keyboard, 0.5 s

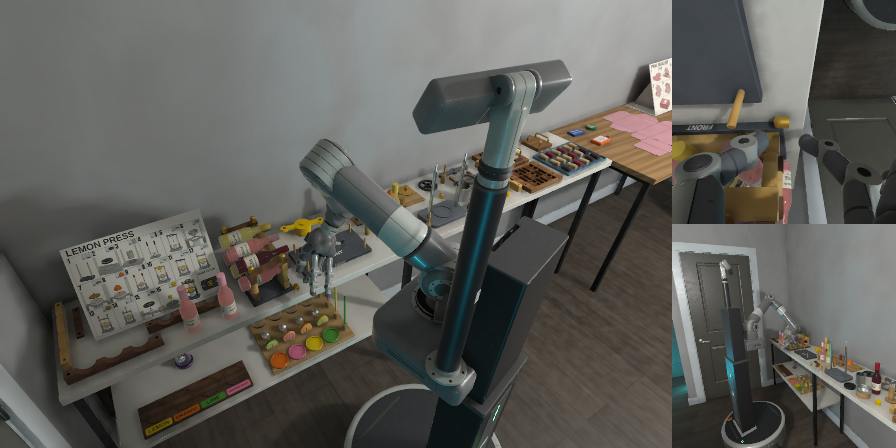R -124 1040 1054, -48 84 -27, 44 -3 -90, 35, tips 0 -30 176, 30 124 157, 0 28 178, -30 125 157. Base. Camera 1906, -1 62 79, 100 1 0

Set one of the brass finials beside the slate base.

> a6 f12 w1 e2 x1
